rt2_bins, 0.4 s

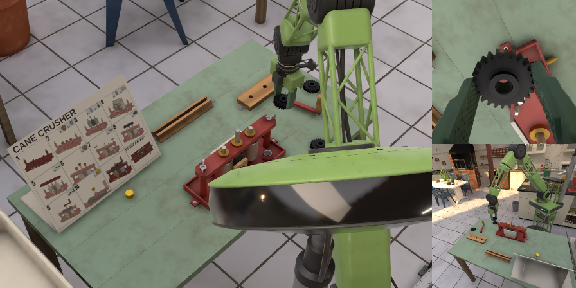R 831 1 186, 1 0 -100, -91 -41 -1, 55. Base. Camera -494 407 1499, 66 -10 -74, -14 -99 1

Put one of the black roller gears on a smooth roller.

0 86 188 142 127 128 137 148 128 128 128
